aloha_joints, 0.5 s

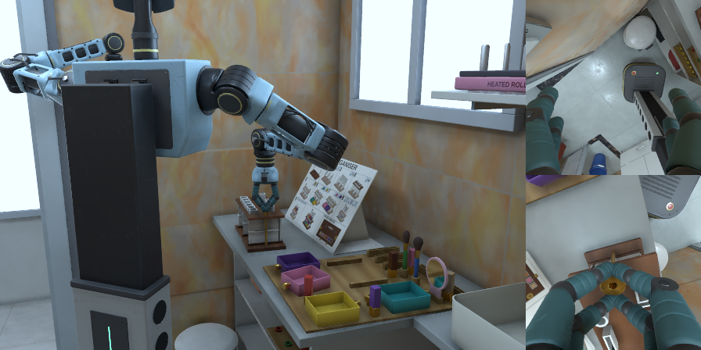R joints 36 49 -58 115 -125 92 127, 389 -187 150, 0 0 -100, -33 95 0, 0, tips 20 -5 131, 19 5 131, -19 4 130, -19 -2 129. L joints 147 82 -122 122 110 -107 131, 353 335 451, 0 0 -100, 0 -100 0, 112, tips 19 66 131, 19 -66 131, -19 -66 131, -19 66 131. Torso joints 861. Base. Camera -952 -696 568, 91 35 -21, 36 -93 -1
[2.572, 1.431, -2.131, 2.134, 1.916, -1.868, 2.288, 1.00, 0.019, 0.066, 0.131, 0.019, -0.066, 0.131, -0.019, -0.066, 0.131, -0.019, 0.066, 0.131, 0.622, 0.856, -1.020, 2.016, -2.188, 1.601, 2.218, 0.00, 0.020, -0.005, 0.131, 0.019, 0.005, 0.131, -0.019, 0.004, 0.130, -0.019, -0.002, 0.129, 0.861, 0.000, 0.000, 0.000]

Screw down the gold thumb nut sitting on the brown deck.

[2.573, 1.434, -2.130, 2.135, 1.915, -1.870, 2.287, 1.00, 0.019, 0.066, 0.131, 0.019, -0.066, 0.131, -0.019, -0.066, 0.131, -0.019, 0.066, 0.131, 0.556, 0.829, -0.946, 2.020, -2.223, 1.636, 2.804, 0.00, 0.019, 0.009, 0.123, 0.019, -0.016, 0.118, -0.019, -0.016, 0.118, -0.019, 0.015, 0.119, 0.861, 0.000, 0.000, 0.000]
